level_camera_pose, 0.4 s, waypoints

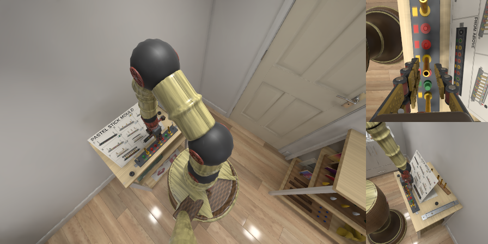R -178 855 373, -1 100 -2, -76 1 66, 28. Base. Camera 1755, 0 86 51, 100 0 0
R456714343499600498424501566028 B500500500

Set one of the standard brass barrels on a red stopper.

R457701350499600498425500566032
